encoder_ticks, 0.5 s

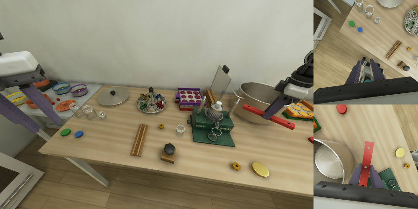R joints 106 65 -105 68 -84 92 -43, 495 -522 139, 0 0 -100, -70 71 0, 30. L joints 125 68 -92 119 -63 110 -90, 333 301 277, 0 0 -100, 57 -82 0, 36. Torso joints 404. Base. Head 0 41. Camera 154 0 501, 75 0 -66, 0 -100 0
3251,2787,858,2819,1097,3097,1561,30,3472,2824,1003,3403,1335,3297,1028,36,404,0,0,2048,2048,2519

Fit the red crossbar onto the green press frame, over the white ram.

3295,2626,904,2720,1115,3186,1445,22,3472,2825,1003,3404,1335,3297,1028,36,405,0,0,2048,2048,2519
